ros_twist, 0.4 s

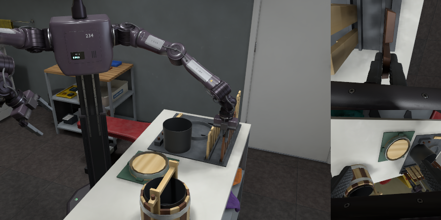R 537 -185 1216, -18 53 -82, -86 32 40, 110. L 491 617 959, 0 0 -100, 62 79 0, 10. Base. Camera 1660 -6 1778, -86 24 -45, 27 96 -1

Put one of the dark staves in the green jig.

right_twist: {linear: {x: 0.000, y: 0.000, z: 0.000}, angular: {x: 0.00, y: 0.00, z: 0.00}}
right_gripper: {position: 0.110}
left_twist: {linear: {x: 0.001, y: 0.000, z: 0.012}, angular: {x: 0.00, y: 0.00, z: 0.00}}
left_gripper: {position: 0.000}
cmd_vel: {linear: {x: 0.000, y: 0.000}, angular: {z: 0.000}}
